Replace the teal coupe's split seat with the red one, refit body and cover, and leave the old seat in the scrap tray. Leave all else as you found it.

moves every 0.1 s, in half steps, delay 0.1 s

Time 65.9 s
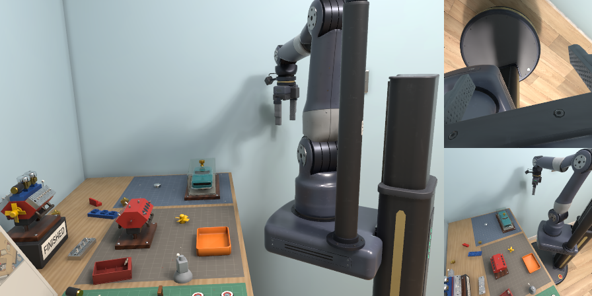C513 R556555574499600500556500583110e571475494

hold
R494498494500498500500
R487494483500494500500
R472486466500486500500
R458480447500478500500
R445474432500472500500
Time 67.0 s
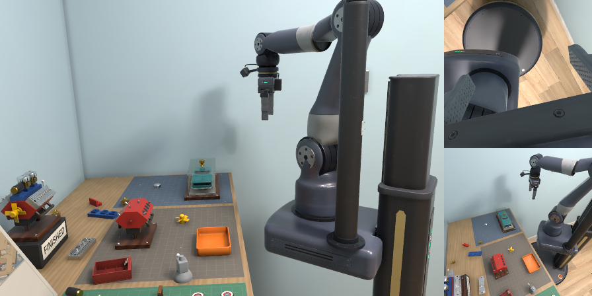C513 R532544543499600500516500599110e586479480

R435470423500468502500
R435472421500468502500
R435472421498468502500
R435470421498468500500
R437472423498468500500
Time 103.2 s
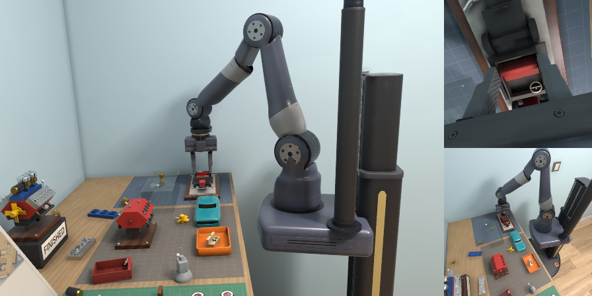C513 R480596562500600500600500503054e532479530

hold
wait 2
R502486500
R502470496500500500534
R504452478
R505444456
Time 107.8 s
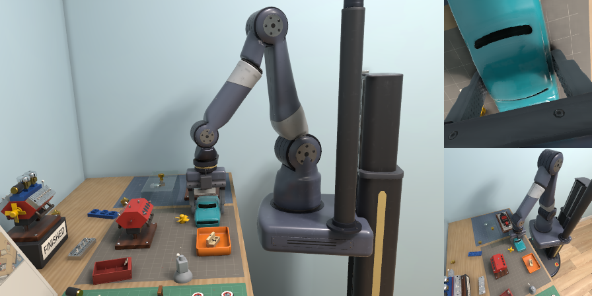C513 R488607498500600500600500505073e532478510

hold
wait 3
R500484502
R500466504
R501442514
R498426528
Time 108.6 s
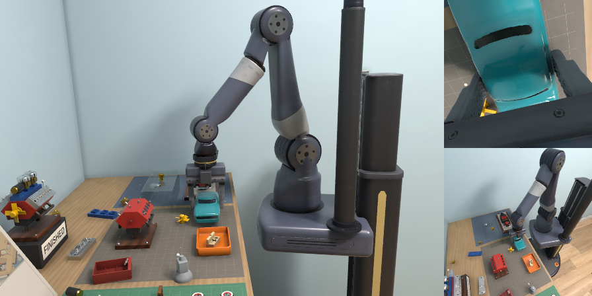C513 R488600499500600500600500505073e540476512

R494430556
R492446582
R489462597
R487472601
R486478605
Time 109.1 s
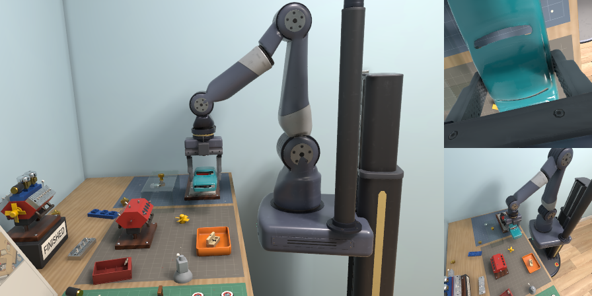C513 R485586520500600499600500505073e551475516

R488480607
R488478607
R488482605
R489498603
R489522591
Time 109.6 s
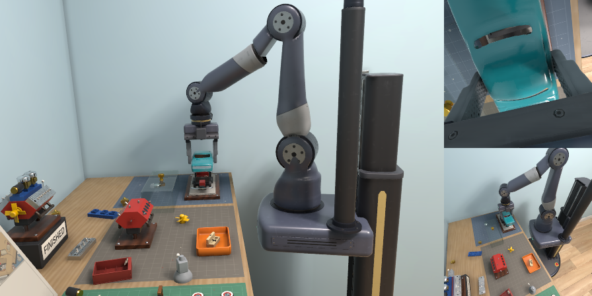C513 R482582548500600499600500505073e546475521

R491554564
R496576530
R497570512
R500542504
R502520500
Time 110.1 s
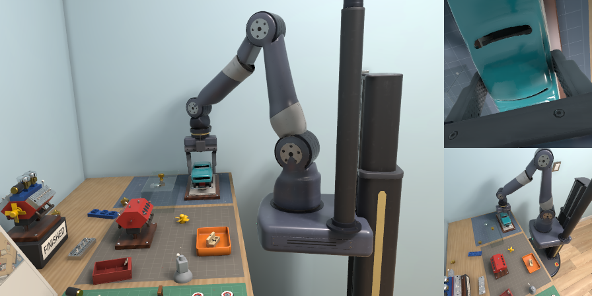C513 R480597557500600500600500505073e533478529

hold
hold
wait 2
R500504500
R500510500
R500512500
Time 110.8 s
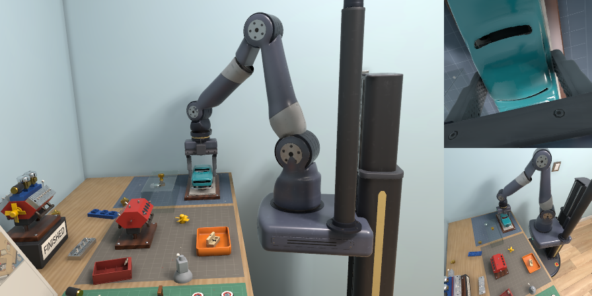C513 R480599557500600500600500505073e532479529

R500508500
R500504500
hold
hold
R500500500500500500515
hold
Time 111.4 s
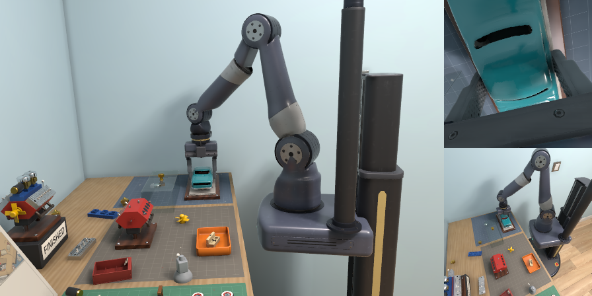C513 R480600557500600500600500505074e531479530

hold
hold
hold
hold
R502488500
R502470500
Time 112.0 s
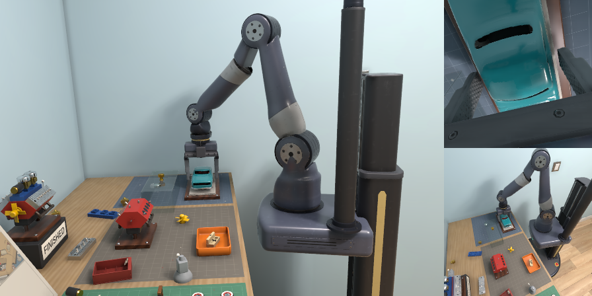C513 R480599557500600500600500505088e532479529

R500444500
R498422498500502500460
R485418485500502500460
R466426468500500500460
R443454450500500500462
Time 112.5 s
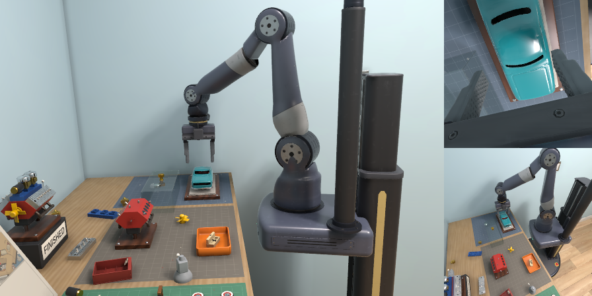C513 R477580553500600500600500504066e541476523

R430484439
R425498432
R425500430
R428500435
R438500443
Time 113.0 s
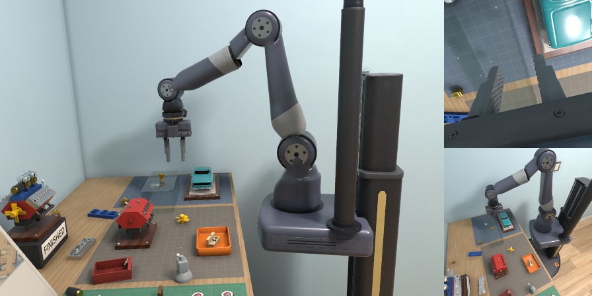C513 R457578535500600501600500504037e529479521

R455500459
R472500476
R489500489
hold
R502500500
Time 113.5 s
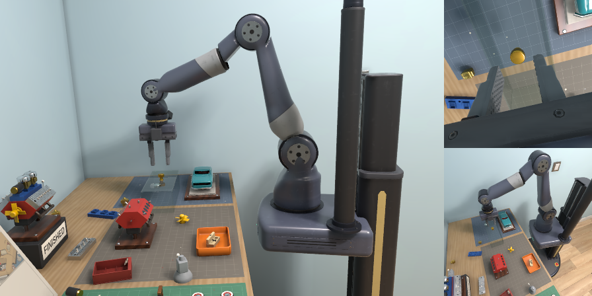C513 R450578529500600500600500504037e524481520

hold
hold
R500508502
R500520500
R500536500
R500546500
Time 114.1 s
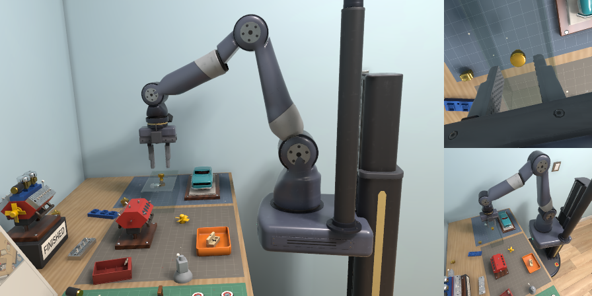C513 R449583528500600500600500504037e522481520

R502542500
R502526500
R502512500
hold
hold
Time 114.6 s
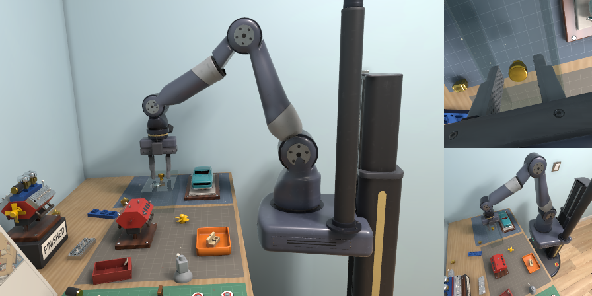C513 R450589528500600500600500504037e519483521

R500500502500500500476
hold
R502498500
hold
R502498500
hold
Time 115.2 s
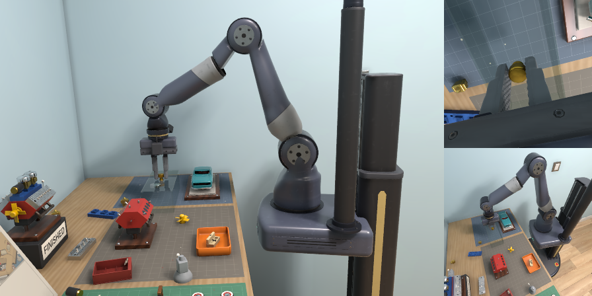C513 R450590528500600500600500504019e518483521

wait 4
R502496500
hold
hold
hold
R502486500
R502470502
R506444506
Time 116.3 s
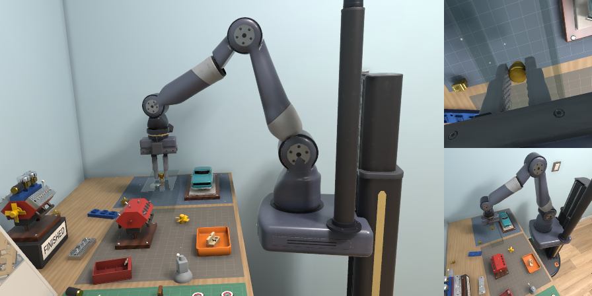C513 R450587528500600500600500504019e520482520

R513424511
R526414524
R541418537
R553434548
R564446557
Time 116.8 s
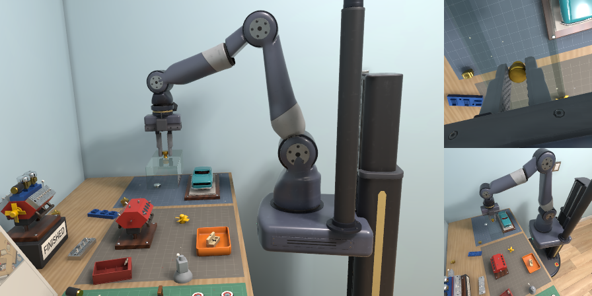C513 R456568535500600500600500504019e535477520

R568458561
R572470565
R573486567
R572506563
R553542546
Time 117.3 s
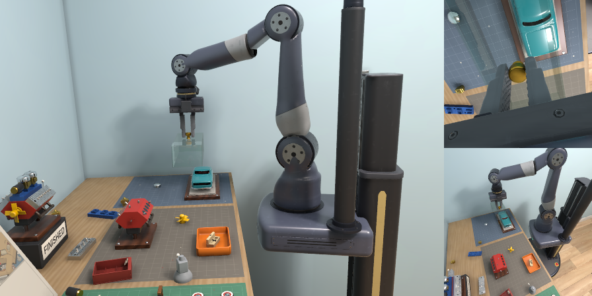C513 R475560551499600500600501504019e549475519

R530574528
R511588513
R504584504
R502560500
R500536500
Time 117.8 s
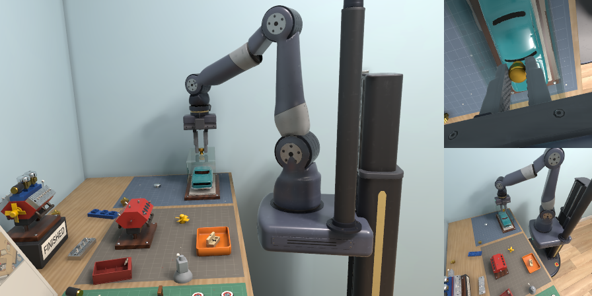C513 R481580557500600500600500504019e543476523

R500514500
hold
hold
hold
R500508500
R500518500
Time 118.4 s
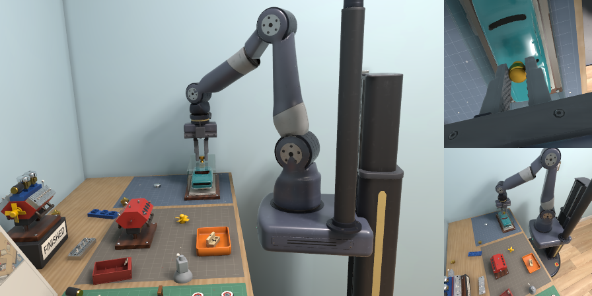C513 R481583557500600500600500504019e541476524

R500518500
R500510500
hold
hold
R502500500500500500518
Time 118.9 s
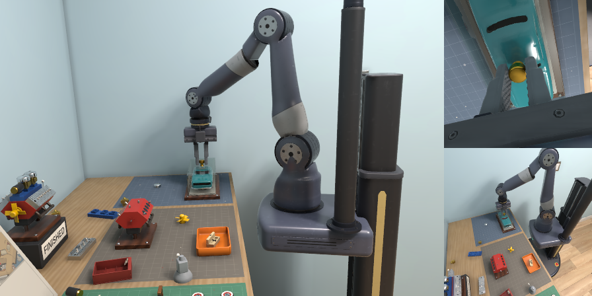C513 R480587557500600500600500504019e539477525

hold
hold
hold
R500496500
R500484500
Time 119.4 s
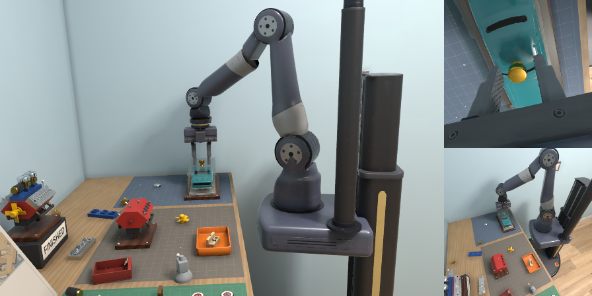C513 R481587557500600500600500504037e540477525

R502466500500500500523
R504438498
R510414495
R525406486
R538414479
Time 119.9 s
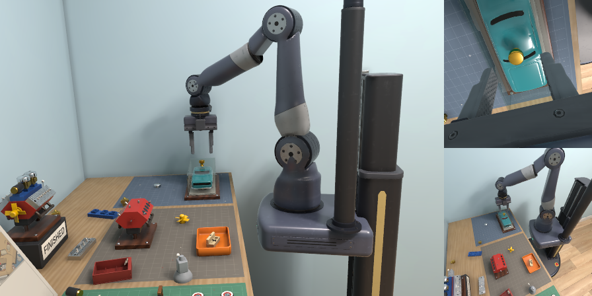C513 R482571556500600500600500504060e551475519

R533438480
R521462487
R510484495
hold
hold
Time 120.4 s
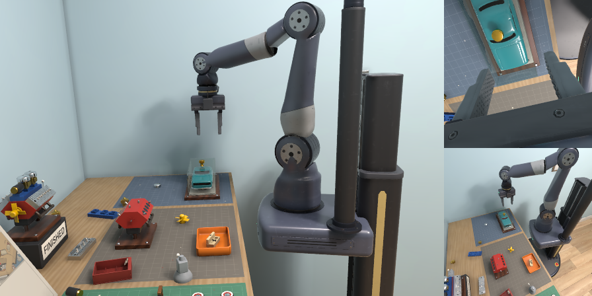C513 R488559552500600500600500504060e559475514

hold
hold
hold
R498502502
hold
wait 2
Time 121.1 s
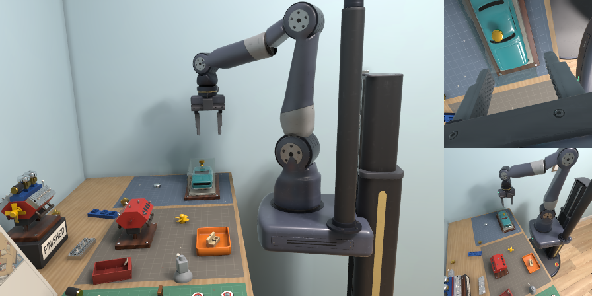C513 R488559552500600500600500504060e559475515

hold
hold
hold
hold
hold
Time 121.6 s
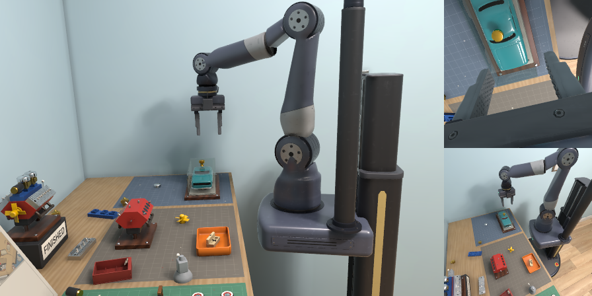C513 R488559552500600500600500504060e559475515

hold
hold
hold
hold
hold
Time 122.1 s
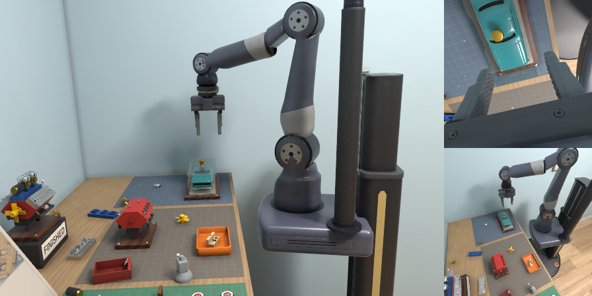C513 R488559552500600500600500504060e559475515

done
